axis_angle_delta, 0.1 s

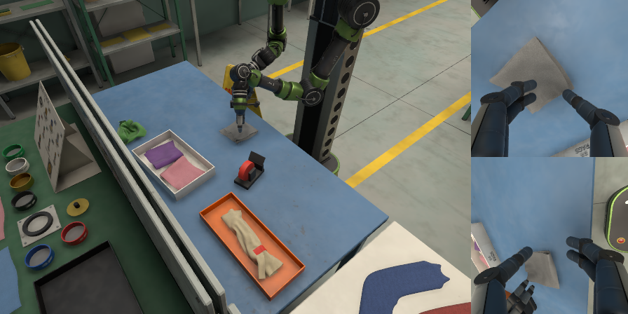R 400 -109 84, 46 -1 -89, -89 5 -46, 52, tips 0 -35 145, 12 34 147, -12 34 146. L 518 51 72, 0 -1 -100, 63 77 -1, 40, tips 0 29 146, 12 -28 147, -12 -28 147. Base. Camera 1140 888 944, -40 -57 -72, -80 60 -3

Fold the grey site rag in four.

right position: -3.3 0.6 -1.1; rotation: -0.12 -0.99 0.05 9.6; gripper: 5.5; thumb: 0.0 -0.2 0.0; index: 0.0 0.3 0.0; middle: 0.0 0.1 0.0
left position: -0.6 -0.6 -0.9; rotation: 0.31 -0.13 0.94 6.4; gripper: 4.0; thumb: 0.0 0.0 0.0; index: 0.0 0.0 0.0; middle: 0.0 0.1 0.0
base: 0.0 0.0 0.0
